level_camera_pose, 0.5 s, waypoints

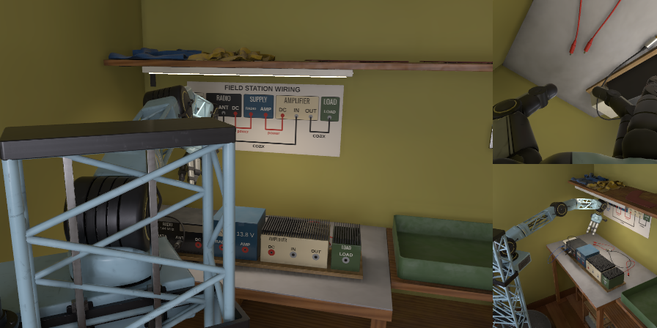R -229 471 1653, -27 95 -12, 47 2 -88, 62, tips 0 -44 168, 30 125 157, 0 42 171, -30 125 157. Base. Camera 636, 0 24 97, 100 -1 0
R443618663473595488547502412062t500500500i500500500m500500500r500500500 B500500500

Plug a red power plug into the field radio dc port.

R446644672469595497513501401062
